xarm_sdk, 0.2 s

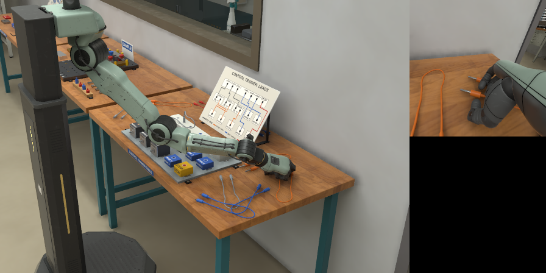R 699 -445 1, 37 36 -86, 79 -61 9, 16, tips 23 32 129, 23 82 130, 8 52 88, -13 48 78. Base. Camera -532 -1848 1078, 47 76 -44, 85 -52 1
arm.set_servo_cartesian([699.1, -444.5, 0.8, 174.2, -30.7, 55.1])
arm.set_gripper_position(115)
arm.move_thumb(22.6, 32.4, 128.5)
arm.move_index(23.1, 82.3, 129.9)
arm.move_middle(8.4, 51.9, 87.8)
arm.move_ring(-13.3, 48.3, 78.3)
base.move(0.0, 0.0, 0.0)

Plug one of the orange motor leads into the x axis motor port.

arm.set_servo_cartesian([698.3, -444.1, 1.7, 174.1, -30.7, 55.1])
arm.set_gripper_position(128)
arm.move_thumb(22.5, 30.2, 128.8)
arm.move_index(23.1, 82.5, 129.9)
arm.move_middle(8.3, 52.0, 89.0)
arm.move_ring(-13.2, 48.2, 79.7)
